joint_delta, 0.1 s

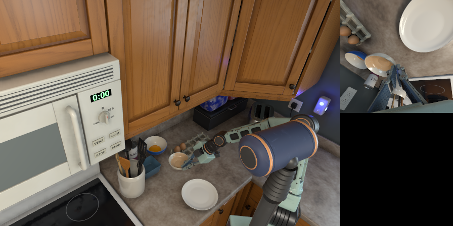R joints 23 27 71 126 -14 19 -69, 343 375 158, 8 54 -84, -84 -42 -34, 4. Torso joints 416. Camera -571 451 1171, 81 2 -59, 7 -100 6

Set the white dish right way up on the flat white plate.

R649558613553483546390497
